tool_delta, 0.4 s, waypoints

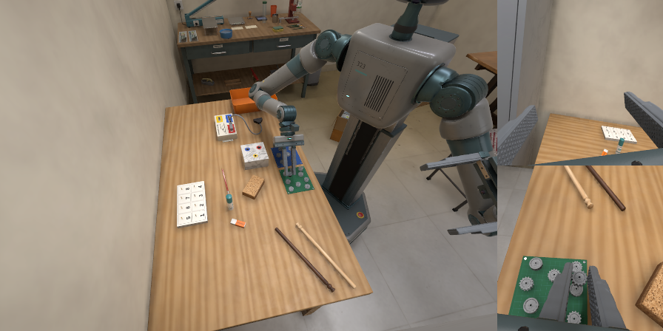R 169 784 625, 7 74 -67, -99 0 -10, 23. L 403 412 255, -99 7 -13, -14 -34 93, 128. Base. Camera 864, -2 76 65, 100 2 0

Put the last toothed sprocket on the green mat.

R461457529506500494496 L500500500 B500500500
